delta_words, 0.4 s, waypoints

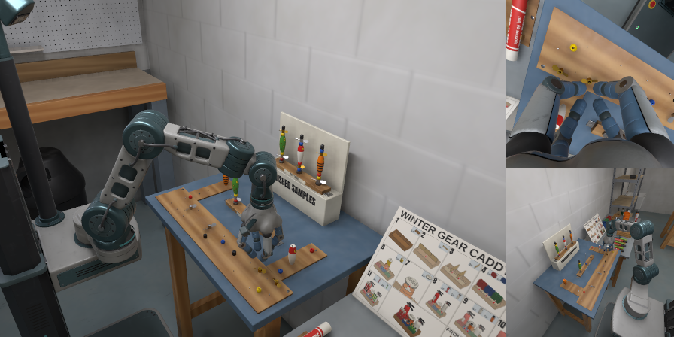R 29 701 817, 0 100 0, -32 0 95, 22, tips 0 -21 157, 21 0 157, 0 21 158, -21 0 158. Base. Camera 784, 0 47 88, 100 -1 0

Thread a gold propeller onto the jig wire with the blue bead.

R right 1 down 57 tipaway 0t500500500i500500500m500500500r500500500
